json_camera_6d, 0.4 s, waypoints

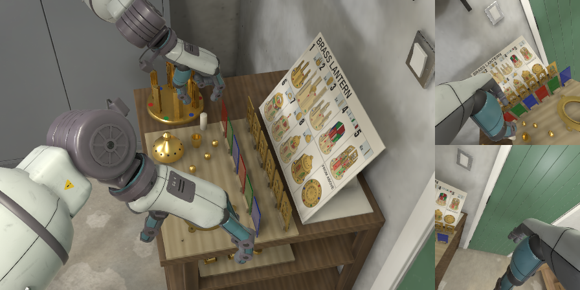R -35 142 779, -2 66 75, 99 11 -7, 119, tips 21 -14 152, 30 130 154, 6 130 155. L -42 -119 1271, 2 63 77, -99 13 -8, 28, tips 21 -25 153, 22 -92 155, 8 -55 93. Base. Camera 1109, 2 -66 -75
{"right": {"position": [-0.035, 0.142, 0.779], "rotation": [0.131, -0.740, 0.660, 0.991, 0.111, -0.072], "gripper": 0.119, "thumb": [0.021, -0.014, 0.152], "index": [0.030, 0.130, 0.154], "middle": [0.006, 0.130, 0.155]}, "left": {"position": [-0.042, -0.119, 1.271], "rotation": [0.149, 0.763, -0.628, -0.989, 0.129, -0.077], "gripper": 0.028, "thumb": [0.021, -0.025, 0.153], "index": [0.022, -0.092, 0.155], "middle": [0.008, -0.055, 0.093]}, "base": [0.000, 0.000, 0.000]}

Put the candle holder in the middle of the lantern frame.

{"right": {"position": [-0.035, 0.142, 0.779], "rotation": [0.131, -0.740, 0.660, 0.991, 0.111, -0.072], "gripper": 0.119, "thumb": [0.021, -0.014, 0.152], "index": [0.030, 0.130, 0.154], "middle": [0.006, 0.130, 0.155]}, "left": {"position": [-0.059, -0.126, 1.312], "rotation": [0.158, 0.748, -0.644, -0.987, 0.104, -0.122], "gripper": 0.029, "thumb": [0.022, -0.024, 0.153], "index": [0.022, -0.092, 0.155], "middle": [0.008, -0.055, 0.093]}, "base": [0.000, 0.000, 0.000]}
